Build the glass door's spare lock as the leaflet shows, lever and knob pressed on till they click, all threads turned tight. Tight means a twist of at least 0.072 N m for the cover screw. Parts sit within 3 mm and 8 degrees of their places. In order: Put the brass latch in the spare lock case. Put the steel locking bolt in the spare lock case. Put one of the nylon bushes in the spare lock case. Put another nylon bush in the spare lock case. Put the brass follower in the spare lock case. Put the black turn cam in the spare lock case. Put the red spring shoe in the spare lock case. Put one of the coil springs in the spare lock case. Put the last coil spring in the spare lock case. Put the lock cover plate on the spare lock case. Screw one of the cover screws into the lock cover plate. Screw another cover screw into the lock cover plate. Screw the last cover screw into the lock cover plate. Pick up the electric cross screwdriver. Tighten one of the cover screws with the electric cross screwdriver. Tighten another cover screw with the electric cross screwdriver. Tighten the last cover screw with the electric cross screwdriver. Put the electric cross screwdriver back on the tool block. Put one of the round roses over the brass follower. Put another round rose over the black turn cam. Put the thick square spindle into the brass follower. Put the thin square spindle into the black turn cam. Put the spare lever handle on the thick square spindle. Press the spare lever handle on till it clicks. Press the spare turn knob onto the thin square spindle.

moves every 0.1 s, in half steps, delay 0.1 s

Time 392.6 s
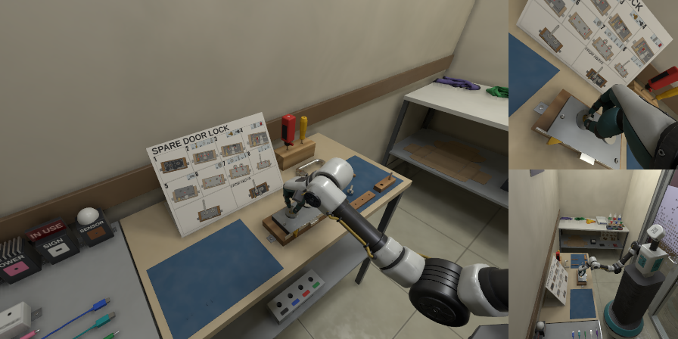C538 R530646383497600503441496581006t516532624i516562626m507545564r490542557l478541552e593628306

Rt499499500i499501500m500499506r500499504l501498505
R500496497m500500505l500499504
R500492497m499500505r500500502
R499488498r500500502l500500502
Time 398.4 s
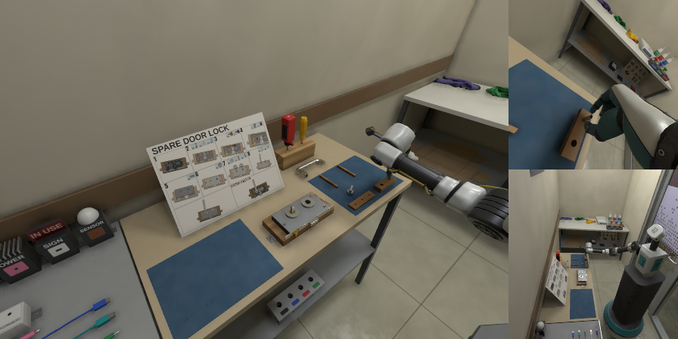C538 R631650429500600500582500558009t515529624i515564625m506543574r490540566l479539559e639610338

hold
Ri501495500
Rt500503500i500495500
Rt500503500i500495500
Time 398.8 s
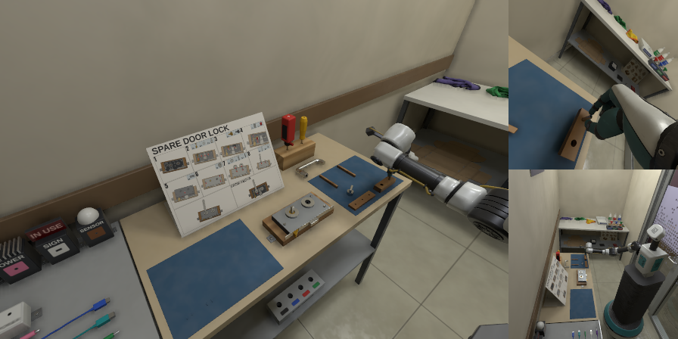C538 R631650429500600500582500558002t515534624i516559626m506543574r490540566l479539559e639610338

Ri500495500
Rt500503501i501495500
Rt500503501i501495500
Rt500501500i501497499
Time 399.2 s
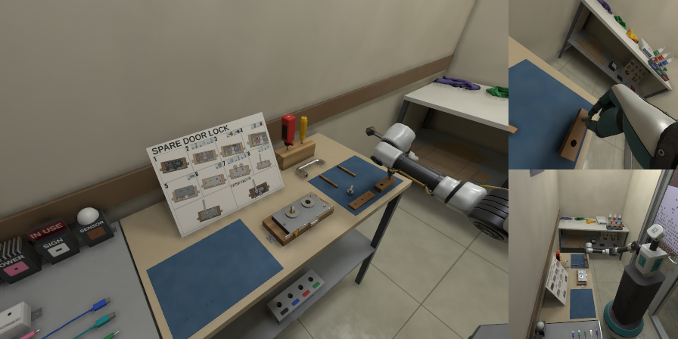C538 R631650429500600500582500558000t515535625i516554626m506543574r490540566l479539559e639610338

Rt500505497i501494497m500500499r500500499l500500499
Rt501510496i501491496m500500497r500500497l500500497
Rt501514495i501492496
Rt502515495i501494497m500500497r500500497
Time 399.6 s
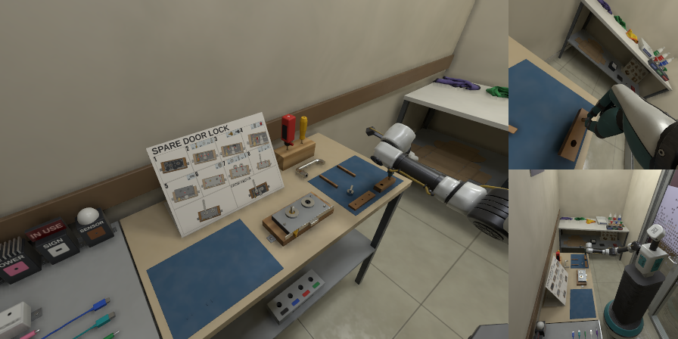C538 R631650429500600500582500558000t515534625i517550625m506543572r490540564l479539558e639610338

Rt502513496i501495497m500500497r500500497l501501498
Ri501495497m500500497l501501498
Ri501495497m500500497r500500497l501501498
Ri501495497m500500497r500500497l500500498
